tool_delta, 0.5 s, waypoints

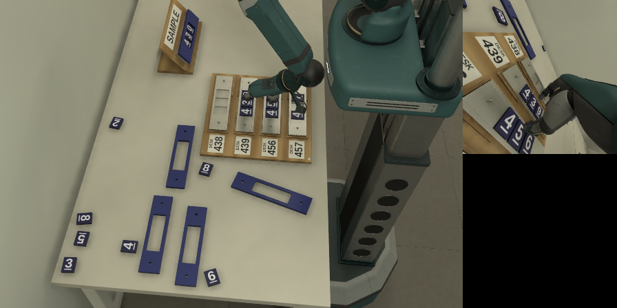R 89 1145 1020, -5 92 38, -100 -8 6, 38, tips 15 10 125, 15 83 126, 6 44 73. Base. Camera 1989, 0 81 58, 100 0 0

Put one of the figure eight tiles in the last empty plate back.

R655609448501562515501t500500500i500500500m500500501 B500500500
